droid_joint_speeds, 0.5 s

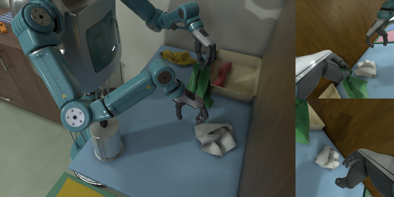R joints 42 25 -33 102 27 -84 25, 544 -166 972, 0 0 -100, 98 21 0, 47, tips 15 16 124, 21 78 125, 4 78 125. L joints 40 23 -31 109 38 -71 21, 533 79 1037, 14 -30 -95, -87 41 -26, 0, tips 17 -45 122, 21 -57 125, 4 -54 123. Torso joints 369. Base. Camera 602 -713 1582, -26 67 -70, 93 37 0

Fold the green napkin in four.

[0.00, 0.00, 0.00, 0.00, 0.00, 0.00, 0.00, 0.51, 0.000, 0.000, 0.000, 0.000, 0.000, 0.000, 0.000, 0.000, 0.000, 0.00, 0.12, 0.38, 0.39, 0.14, -0.22, 0.42, 1.00, 0.000, 0.000, 0.000, 0.000, 0.000, 0.000, 0.000, 0.000, 0.000, 0.000, 0.000, 0.000, 0.000]
